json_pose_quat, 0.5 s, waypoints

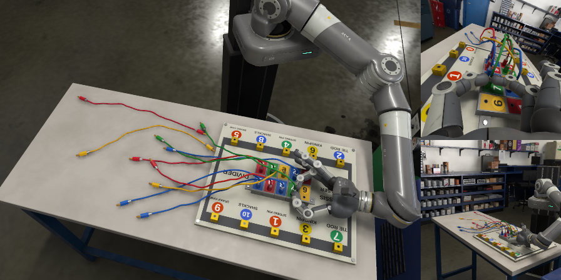R 571 -82 68, -49 -84 -21, -86 45 23, 3, tips 0 -16 158, 30 105 171, 0 11 158, -30 106 171. Base. Camera 910 -408 919, -55 12 -83, 22 97 0
{"arm": {"position": [0.571, -0.082, 0.068], "rotation": [0.577, 0.466, -0.625, 0.245], "gripper": 0.003, "thumb": [0.000, -0.016, 0.158], "index": [0.030, 0.105, 0.171], "middle": [0.000, 0.011, 0.158], "ring": [-0.030, 0.106, 0.171]}, "base": [0.000, 0.000, 0.000]}

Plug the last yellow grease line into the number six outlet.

{"arm": {"position": [0.578, -0.062, 0.096], "rotation": [0.580, 0.468, -0.623, 0.240], "gripper": 0.024, "thumb": [0.000, -0.024, 0.158], "index": [0.030, 0.125, 0.157], "middle": [0.000, 0.022, 0.160], "ring": [-0.030, 0.124, 0.157]}}
